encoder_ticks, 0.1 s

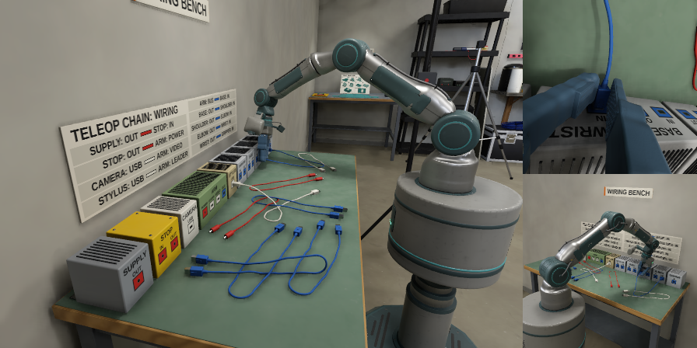R joints 4 51 70 16 65 -26, 695 21 865, -8 26 -96, -24 93 27, 15. Torso joints 117. Base. Camera 94 1097 1239, 46 -82 -34, -87 -49 0
2089,2632,2842,2234,2789,1756,15,117,0,0,2048

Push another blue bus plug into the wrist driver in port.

2088,2638,2830,2235,2788,1758,0,117,0,0,2048
